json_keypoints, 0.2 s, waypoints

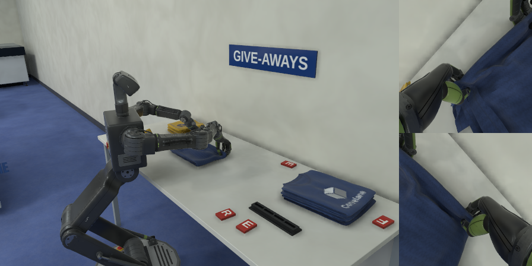R 594 106 17, -9 -4 -100, 89 44 -9, 2, tips 17 46 120, 22 64 125, 4 63 124, -13 62 122, -28 62 110. L 526 319 17, -10 -2 -100, -99 -10 10, 5, tips 16 -43 121, 21 -63 124, 5 -62 124, -13 -61 122, -28 -63 109. Base. Camera -125 -1614 828, 30 89 -34, 94 -33 -3
{"right": {"points": [604.1, 110.0, 136.3, 583.8, 100.8, 17.8, 603.6, 110.4, 15.8], "thumb": [17.1, 46.2, 119.7], "index": [21.7, 63.8, 125.1], "middle": [4.5, 62.7, 124.2], "ring": [-12.6, 62.1, 122.1], "little": [-27.6, 62.2, 109.5]}, "left": {"points": [538.1, 321.2, 136.6, 514.3, 317.8, 18.4, 538.5, 320.2, 16.0], "thumb": [16.0, -42.8, 120.7], "index": [21.0, -62.6, 124.3], "middle": [4.7, -62.1, 123.8], "ring": [-13.0, -61.2, 121.6], "little": [-27.6, -62.6, 109.2]}, "base": [0.0, 0.0, 0.000]}

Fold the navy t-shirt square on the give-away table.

{"right": {"points": [602.2, 108.6, 131.9, 582.2, 99.4, 13.5, 600.1, 108.2, 11.5], "thumb": [20.8, 74.3, 102.1], "index": [20.0, 38.1, 114.5], "middle": [4.4, 51.2, 119.6], "ring": [-12.4, 57.9, 121.3], "little": [-27.5, 59.9, 109.5]}, "left": {"points": [535.2, 320.8, 132.2, 512.9, 317.6, 13.9, 532.7, 319.5, 11.8], "thumb": [20.7, -73.7, 102.0], "index": [20.1, -39.1, 115.3], "middle": [4.5, -51.2, 119.7], "ring": [-12.5, -59.2, 121.3], "little": [-27.6, -60.3, 109.2]}, "base": [0.0, 0.1, 0.000]}
